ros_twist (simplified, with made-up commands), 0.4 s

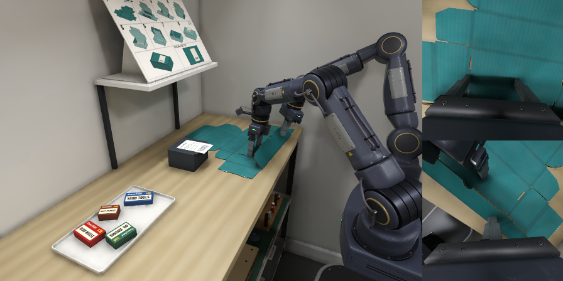R 494 -180 46, 23 13 -96, 74 -67 9, 0. L 556 -34 16, 11 2 -99, 14 -99 0, 100. Base. Camera 108 912 528, 52 -74 -42, -82 -57 -1

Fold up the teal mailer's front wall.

right_twist: {linear: {x: -0.085, y: -0.088, z: 0.004}, angular: {x: 0.03, y: -0.11, z: -0.70}}
right_gripper: {position: 0.000}
left_twist: {linear: {x: 0.000, y: 0.000, z: 0.000}, angular: {x: 0.00, y: 0.00, z: 0.00}}
left_gripper: {position: 0.101}
cmd_vel: {linear: {x: 0.000, y: 0.000}, angular: {z: 0.000}}
